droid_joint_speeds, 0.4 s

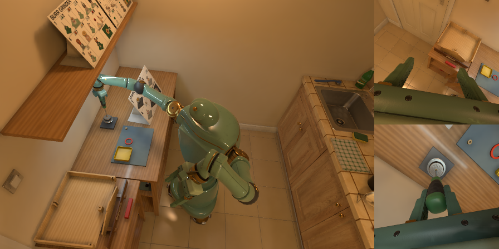R joints 65 88 -37 52 -149 130 94, 322 -748 1025, 1 0 -100, -2 100 0, 29. L joints 136 34 -65 69 -128 127 -31, 532 205 1416, 57 -34 -75, -51 -86 0, 85. Torso joints 287. Camera 761 433 2195, -49 -41 -77, -71 70 7

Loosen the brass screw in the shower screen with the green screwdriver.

[0.00, 0.02, -0.03, 0.01, 0.04, -0.02, -2.19, 1.00, 0.00, 0.00, 0.00, 0.00, 0.00, 0.00, 0.00, 0.23, 0.000]
